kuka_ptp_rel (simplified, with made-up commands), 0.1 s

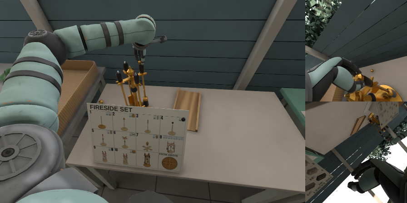R joints -19 65 9 113 -20 13 -14, 460 -438 317, 97 -26 -2, 26 96 -5, 16, tips 13 25 105, 20 54 105, 6 53 105. L joints 79 72 -72 87 92 -106 127, 568 418 336, 0 0 -100, -51 -86 0, 17, tips 13 -24 104, 20 -53 105, 5 -54 105. Torso joints 290. Base. Head 32 44. Camera 101 43 701, 56 38 -74, 53 -85 -4

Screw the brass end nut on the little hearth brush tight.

R: GRIP(15.7)
L: PTP_REL {A1 -0.37, A2 0.46, A3 0.38, A4 0.54, A5 -0.61, A6 1.07, A7 -1.70}
L: GRIP(2.0)
